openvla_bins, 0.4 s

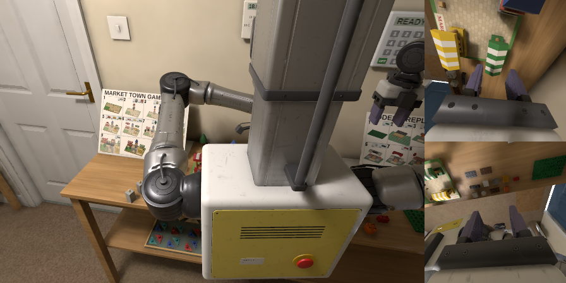R 488 -63 653, -1 83 56, 99 11 -13, 51. L 194 35 873, -1 83 56, 16 -55 82, 45. Base. Camera 676, 1 -83 -56

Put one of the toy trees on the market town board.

128 128 128 128 128 128 140 128 128 128 128 128 128 123 122 95 149
